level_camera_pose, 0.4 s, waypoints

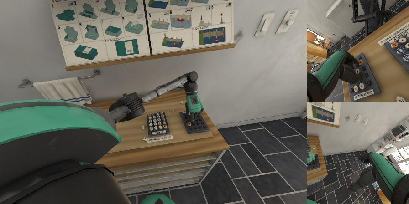R 337 2 169, 0 100 0, 68 0 74, 96, tips 15 -12 123, 21 106 124, 4 106 125, -13 107 122, -28 104 102. L 157 471 394, -2 100 8, -16 -8 98, 15, tips 15 -28 124, 14 -73 127, 7 -43 74, -10 -40 66, -22 -39 59. Base. Head 43 34. Camera 1283, -7 65 76, 99 10 0
R584501292500600500568500574096t500500500i500500500m500500500r500500500l500500500 L539618348498600508484492598015t500500500i500500500m500500500r500500500l500500500 B500500500 E500500

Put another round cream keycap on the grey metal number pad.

L538614370500600501431499572013i501506498l501499499
